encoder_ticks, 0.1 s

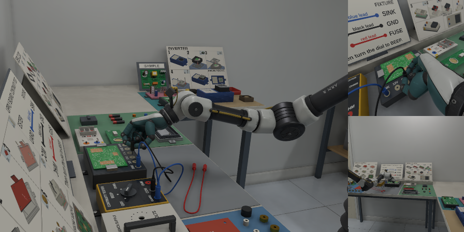R joints 26 37 76 39 -47 50, 622 -482 924, 51 46 -73, 70 -71 4, 2, tips 18 34 107, 18 56 108, 7 45 64, -10 42 56, -22 42 51. Torso joints 356. Base. Camera 858 456 1328, -35 -89 -29, -94 35 6
2344,2466,2912,2490,1516,2613,2,18,34,107,18,56,108,7,45,64,-10,42,56,-22,42,51,356,0,0,2048

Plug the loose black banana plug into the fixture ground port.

2338,2462,2905,2492,1539,2606,0,19,38,104,20,51,105,7,45,64,-11,42,56,-22,42,51,356,0,0,2048
